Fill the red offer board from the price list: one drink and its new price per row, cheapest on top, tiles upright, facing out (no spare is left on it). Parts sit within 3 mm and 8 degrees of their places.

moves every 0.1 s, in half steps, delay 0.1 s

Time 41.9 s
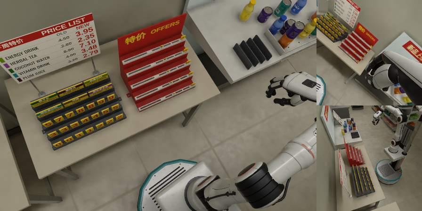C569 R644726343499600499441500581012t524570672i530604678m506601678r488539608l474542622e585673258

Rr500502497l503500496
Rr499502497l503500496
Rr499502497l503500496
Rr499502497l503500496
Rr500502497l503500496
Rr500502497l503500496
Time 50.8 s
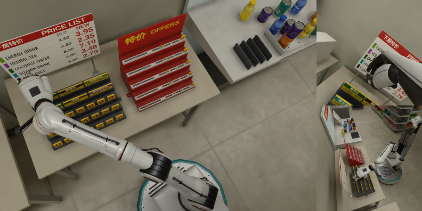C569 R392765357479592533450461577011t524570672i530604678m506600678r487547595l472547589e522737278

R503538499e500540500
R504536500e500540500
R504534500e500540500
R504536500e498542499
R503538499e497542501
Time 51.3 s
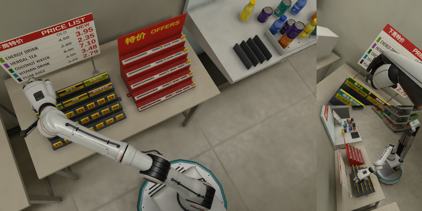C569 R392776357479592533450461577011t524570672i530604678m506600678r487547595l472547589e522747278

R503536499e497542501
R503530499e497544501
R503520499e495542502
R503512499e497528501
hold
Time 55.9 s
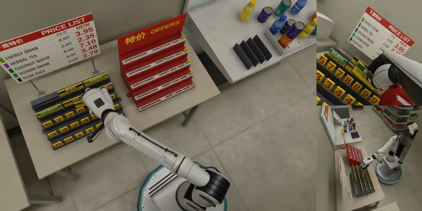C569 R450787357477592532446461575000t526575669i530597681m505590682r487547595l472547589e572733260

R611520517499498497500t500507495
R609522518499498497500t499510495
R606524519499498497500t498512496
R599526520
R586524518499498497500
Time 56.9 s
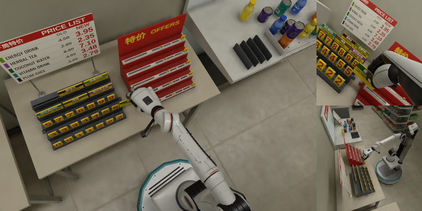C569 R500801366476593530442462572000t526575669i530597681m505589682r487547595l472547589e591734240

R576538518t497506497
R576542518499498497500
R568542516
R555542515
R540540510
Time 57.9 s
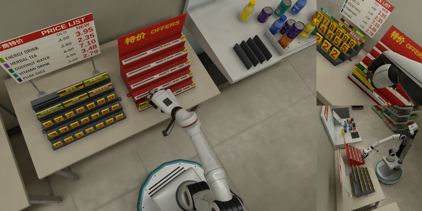C569 R523819371477593529441463572000t526575669i530597681m505589682r487547595l472547589e585734239

hold
hold
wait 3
R498500499
hold
hold
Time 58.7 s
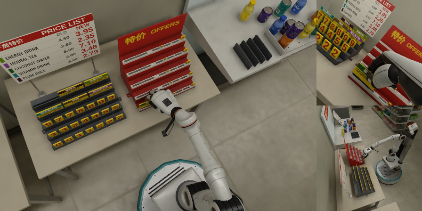C569 R523820371477593529441463572000t526575669i530597681m505589682r487547595l472547589e585734239

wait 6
R503500499
R506500501502498501500
R509500504503498499500
R511502505503498499500
R511502505503496499500
R508504502503498499500
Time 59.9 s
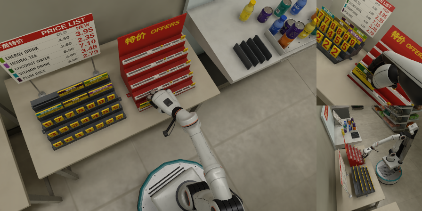C569 R524820372477593530440462571000t526575669i530597681m505589682r487547595l472547589e584734239

R504506502
R500510500
R500512500
R501510498
R501510498
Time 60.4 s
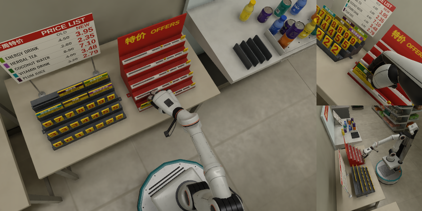C569 R525822372477592531439462570000t526575669i530597681m505590682r487547595l472547589e584734241

R502512501
R500512500
R501508498
hold
hold
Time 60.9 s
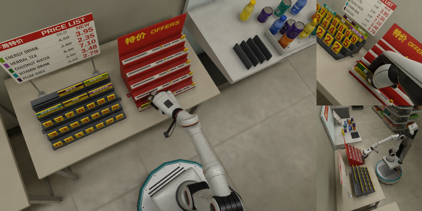C569 R525825372477592531439462570000t525575669i530597681m505590682r487547595l472547589e584733242

hold
Rt499490504i500503500m500509500
Rt498485506i500505500m500508500
Rt498481507i500506500m500508499
Rt499495502i500503499
Rt500506498i500503499m500502498
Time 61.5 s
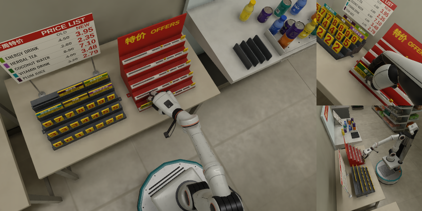C569 R525825372477592531439462570017t524562674i530601681m505598682r487547595l472547589e584733242

Rt501510497i500504499m500502498
Ri500503499m501502498
Rt500503499m501501498
Ri500499498
Rt500501499m500500499
hold
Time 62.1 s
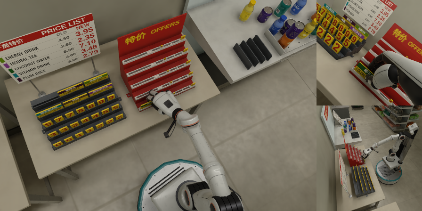C569 R525825372477592531439462570012t524569672i530604678m506600678r487547595l472547589e584733242

hold
R500480500
R500462500
R495454497
R486456496
R471456491
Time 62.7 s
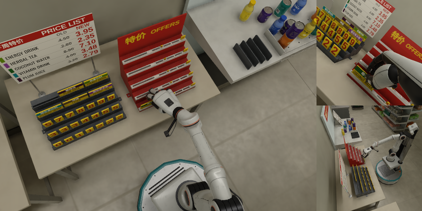C569 R525819372477592531439462570012t524570671i530604678m506601678r487547595l472547589e584734239

R454462485
R437462479499502502500
R429466478
R432472479501502503500
R438478482
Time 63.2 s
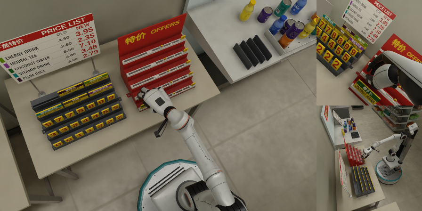C569 R511809368477592531440462571012t524570671i530604678m506601678r487547595l472547589e589735237

R440480481499502502500
R442480482499502502500
R444484483
R446486483501502503500
R445486481
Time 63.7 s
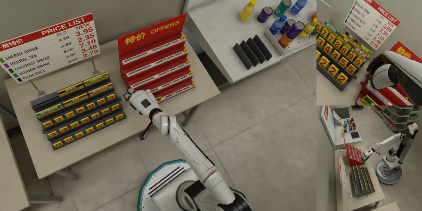C569 R495804364478592531442462572012t524570671i530604678m506601678r487547595l472547589e591734241

R443486480499502502500
R439490480
R436488481499502502500
R426488479
R411486474501504503500
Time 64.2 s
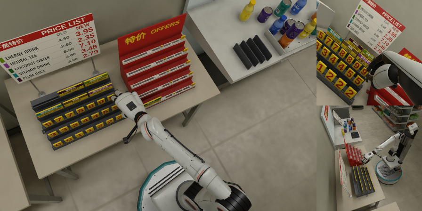C569 R479801359478592531443462573012t524570671i530604678m506601678r487547595l472547589e589733247

R399488470501504503500
R395490469501504503500
R397492469
R395494470499502502500
R396496471499502502500
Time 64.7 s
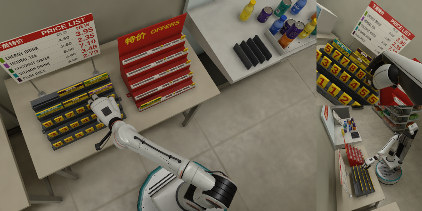C569 R452798351479592533447461575012t524570671i530604678m506601678r487547595l472547589e576733258

R398500472501502503500
R403502472501502503500
R406506474500502504500
R418510477
R425516480501500503500
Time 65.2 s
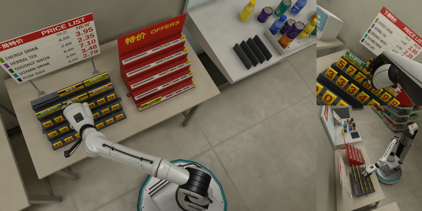C569 R424799343480592533449461577012t524570671i530604678m506601678r487547595l472547589e555737265

R439520485
R451524486501500503500
R470530493
R488538497
R500536500
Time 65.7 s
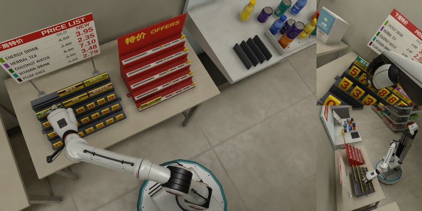C569 R408806339479592533450461577012t524570671i530604678m506601678r487547595l472547589e541743267

R504524500
R504512500
R503504499
hold
hold
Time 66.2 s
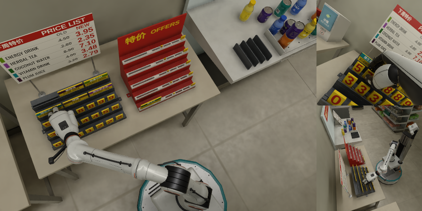C569 R408812339479592533450460577012t524570671i530604678m506601678r487547595l472547589e540743267

hold
hold
hold
R504496500
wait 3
Rt502508496i501494501m499493501
hold
Rt501506497i501494501m500493501
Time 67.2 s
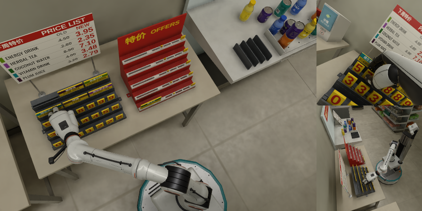C569 R408812339479592533450460577009t525571670i531603678m506599678r487547595l472547589e541743267

Rt500503499i500494501m500493501
Rt501505498i499494500
Rt501507497i499494500m500493501
Rt501509496i499494500m501492500
Rt501511495m501492499
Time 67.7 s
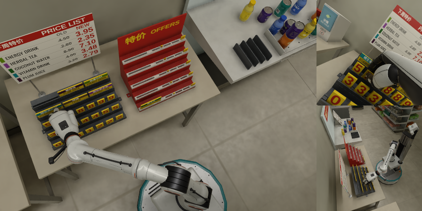C569 R408812339478592533450460577000t526575669i531597680m505593682r487547595l472547589e541743267

Rt501512494
hold
hold
R503480499
R504462497
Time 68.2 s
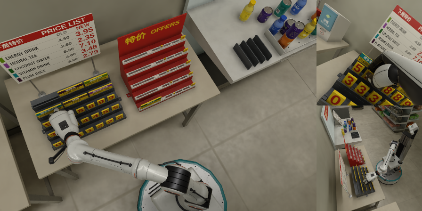C569 R408812339478592533450460577000t526577669i531597681m505593683r487547595l472547589e541743267

R508450493
R517454488
R535460486t500501498
R556464484t500502497
R578468494498498499500t499502497
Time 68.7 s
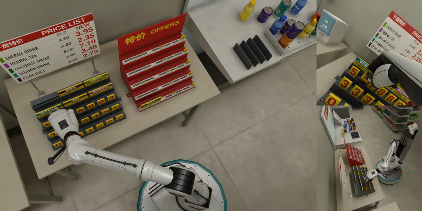C569 R412801337478592533450460577000t526576669i531597681m505591682r487547595l472547589e546740265

R592472506t499506497
R602476517t498509497
R608480524499498497500t498512496m500495499
R609482531
R612484535t500503498
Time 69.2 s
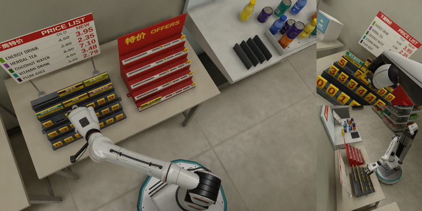C569 R436795339478592533449461576000t526575669i530596681m505590682r487547595l472547589e568733260

R606488537499498497500t501504497
R606490539
R607490541499498497500t500508496
R606492543t500510496
R605496545499498497500t499512495
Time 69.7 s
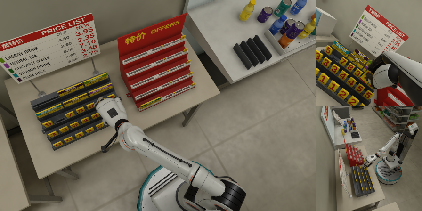C569 R465792349478592532446461575000t526574669i530596681m505589683r487547595l472547589e587733251

R603498544
R597500543499498497500
R591502541
R586504538
R583506535501498498500
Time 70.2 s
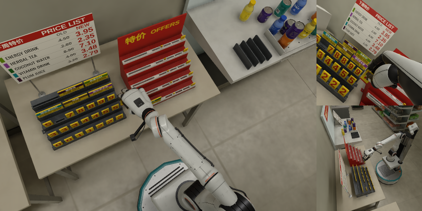C569 R491792361477593530444462574000t526576669i530597681m505590683r487547595l472547589e593735240

R582508536
R590512540499498497500
R592516539
R594522540
R599528540501498498500
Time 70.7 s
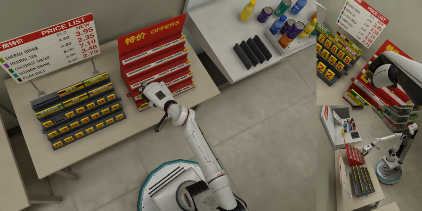C569 R514794371477593529443463573000t526576669i530597681m505590683r487547595l472547589e588735235

R599536540
R599542540500500496500
R589550535
R577552529499500497500
R562556523
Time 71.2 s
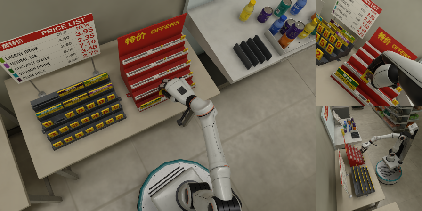C569 R540804381477593529442463572000t526576669i530597681m505590683r487547595l472547589e581733241

R545556517
R524544509499500497500
R510532502
R501520498
R498514499
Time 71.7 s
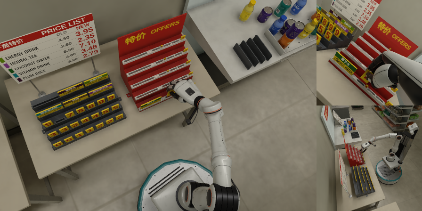C569 R551817385477593528441464572000t526576669i530597681m505590683r487547595l472547589e580733250

R498508499
R501504498
hold
hold
hold
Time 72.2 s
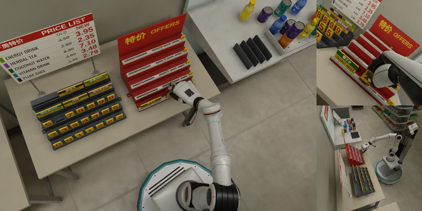C569 R551819385478593528441464572000t526576669i530597681m505590683r487547595l472547589e580732251

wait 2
R497500501
hold
R498500499
hold
R501500498
hold
R500504500504494502500
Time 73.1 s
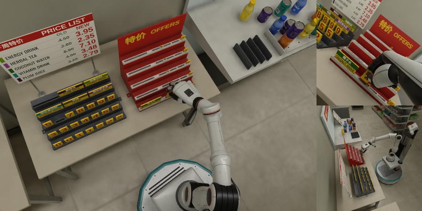C569 R550820385478593528441464572000t526576669i530597681m505590683r487547595l472547589e580732251

R500506504509488504500
R500510504
R501510503
R500510500
R501510498
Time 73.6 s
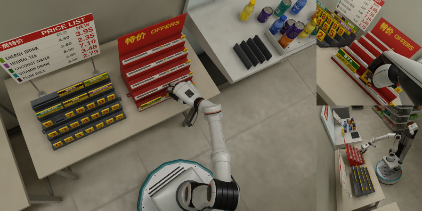C569 R550821386474592531438460568000t526576669i530598681m505590683r487547595l472547589e581732254

R501510498
R500512500
R500512500
R501510498
R501508498
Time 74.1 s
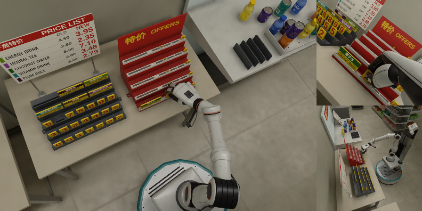C569 R550825386474592531438460568000t526576669i530598681m505590683r487547595l472547589e581732255

hold
hold
Rt499493503i500503500m500507500
Rt498488505i500504500m500508500
Rt497483507i500505500m500508500
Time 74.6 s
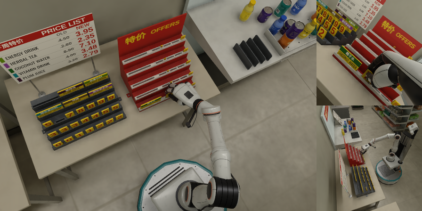C569 R550825386474592531438460568000t526576669i530599681m505591683r487547595l472547589e581732256

Rt498490504i500503500
Rt500502499i500502499m500503498
Rt501507497i500503499m500503498
Rt501507497i500504499m500503498
Ri499502499m501501498
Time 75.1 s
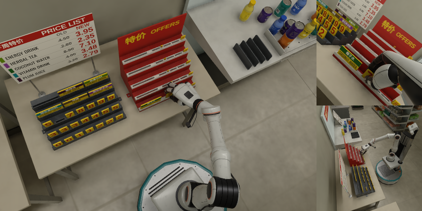C569 R550826386474592531438460568015t524566673i530604680m505600681r487547595l472547589e581732256

Ri499500499m501499498
Ri500498499m500499498
Ri500498499
hold
R500496500
R500480500
R499462497
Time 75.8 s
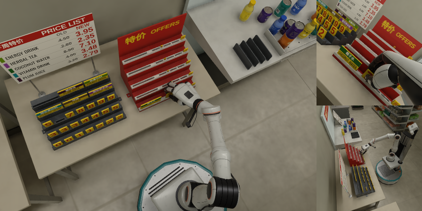C569 R550825386474592531438460568012t525569672i530604678m505600678r487547595l472547589e581732256

R494456495
R486458491
R467462485
R447464475500502500500
R429470467
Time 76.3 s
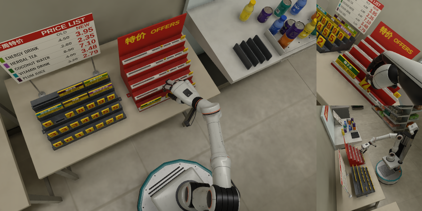C569 R545814383475592531438460568012t525569672i530604678m505601678r487547595l472547589e580733249

R415472460500502500500
R407476458500504500500
R402480454501504503500
R408484457501504503500
R412488457499504502500
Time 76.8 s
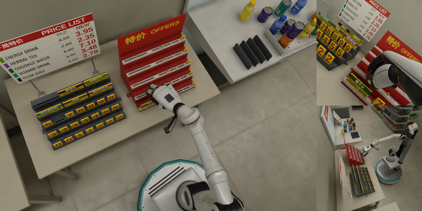C569 R521808372476592531441461570012t525569672i530604678m505601678r487547595l472547589e585734237

R427492463499502502500
R443494471
R454496476499502502500
R456496475
R456494475499502502500
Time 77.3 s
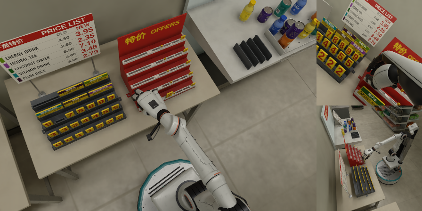C569 R504807364477592532443461572012t525569672i530604678m505601678r487547595l472547589e591735236

R459496479
R463498480499502502500
R465500479
R465500479
R464500479499502502500
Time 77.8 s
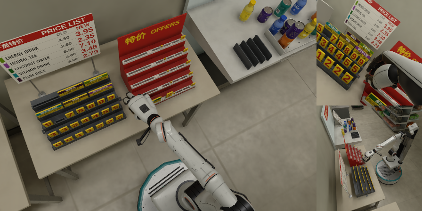C569 R494807359478592532444461573012t525569672i530604678m505601678r487547595l472547589e594735238

R462500478
R458500476
R455504474500502500500
R451504473
R443504467499502502500
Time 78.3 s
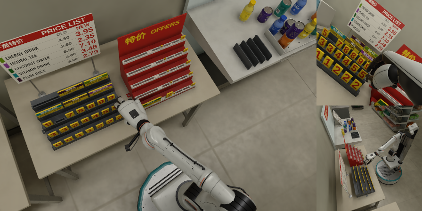C569 R483807352478592533446461574012t525569672i530604678m505601678r487547595l472547589e594734243

R424508455499504502500
R410514447499504502500
R406518445499504502500
R412522448
R416526449
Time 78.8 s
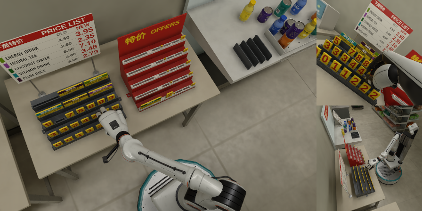C569 R461811339479592533449461577012t525569672i530604678m505601678r487547595l472547589e586733252

R429528458500500500500
R443534467
R462538478499500502500
R483540490
R499538497
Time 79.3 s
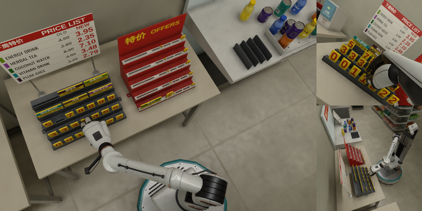C569 R445820330480592534450461577012t525569672i530604678m505601678r487547595l472547589e571733258

R504528500
R504514502
hold
hold
hold
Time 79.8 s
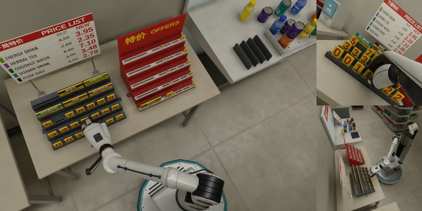C569 R445826330479592533450460577012t524569672i530604678m505601678r487547595l472547589e568733259

hold
hold
R504498502
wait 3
Rt501508496i501494501m500493501
hold
Ri501494501m500493501
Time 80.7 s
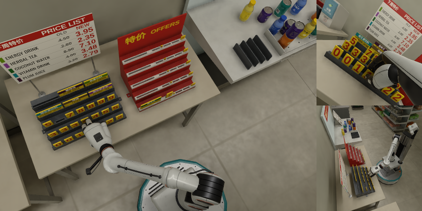C569 R445826330479592533450461577004t525573670i530601679m505597679r487547595l472547589e568733259

Rt501504498i500494500m500493501
Rt501506497i500494500
Rt501508496i501494500m499493501
Rt502510495i501493501m500491500
Rt502511494
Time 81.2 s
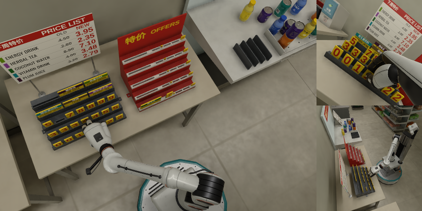C569 R445825330479592534450460577000t526575669i532597680m504593682r487547595l472547589e568733259

Rt502513493i499493500
R503500499
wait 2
R503480499
R503462499
R505450494
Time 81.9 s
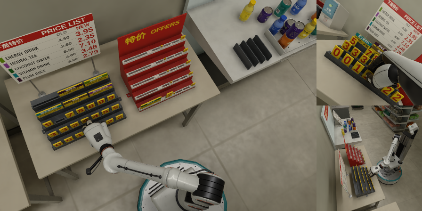C569 R445824330479592533450460577000t526576669i531597682m505592683r487547595l472547589e569733259

R514452489
R534452489t499503498
R556456493t499504497
R575460511498498499500
R584466533498496499500t499508496
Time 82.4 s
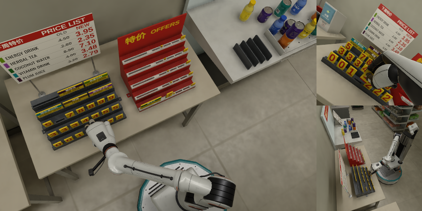C569 R452812328479592534450460577000t526574669i531596682m505590683r487547595l472547589e580732255

R588470552t498511496
R588474561500498500500t498513495
R588480568501498498500
R586482571501498498500
R572488563t501503497
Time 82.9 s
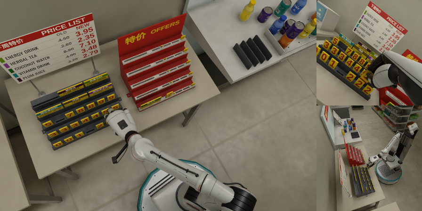C569 R474805342478592532447461575000t525576669i531597682m505591683r487547595l472547589e596734246

R559488552t501503496
R554490545501500498500t501504496
R553490543501498498500t501508495
R550492539t500511495
R546494535503500499500t500514495
